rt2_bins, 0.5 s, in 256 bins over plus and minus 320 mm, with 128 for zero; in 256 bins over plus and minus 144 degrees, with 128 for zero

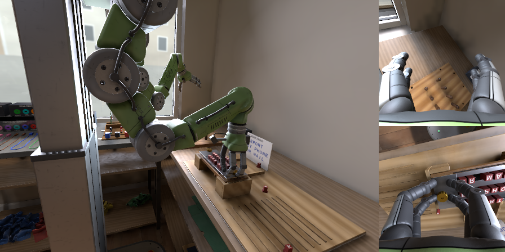R 390 -149 103, 0 0 -100, 16 99 0, 17, tips 19 -17 146, 18 16 146, -18 20 146, -18 -18 147. L 498 572 352, 59 52 -62, 78 -57 26, 126, tips 18 74 147, 18 -74 147, -18 -74 147, -18 74 147. Base. Camera 26 -619 425, 36 89 -27, 93 -36 5

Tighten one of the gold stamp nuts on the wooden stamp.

0 129 123 128 128 128 167 197 128 127 128 128 129 128 128 129 128 128 127 128 128 128 128 128 128 128 0 128 128 128 128 128 128 128 128 128 128 128 128 128 128 128
